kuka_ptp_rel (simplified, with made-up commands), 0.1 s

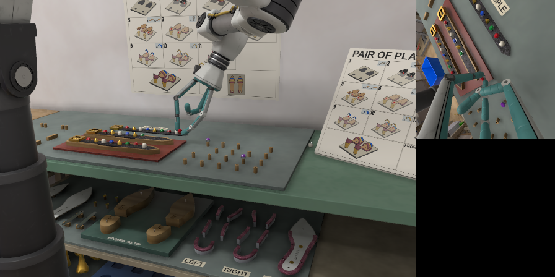R joints 53 34 -70 83 91 -80 107, 519 -88 49, -30 42 -86, 32 -80 -51, 33, tips 0 -11 199, -38 -22 123, -13 6 200. Torso joints 510. Base. Camera -457 -575 361, 88 37 -30, 38 -93 -3

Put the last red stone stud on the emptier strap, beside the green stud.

PTP_REL {A1 0.75, A2 -3.69, A3 -0.64, A4 -4.71, A5 1.23, A6 -2.80, A7 4.35}
GRIP(18.3)
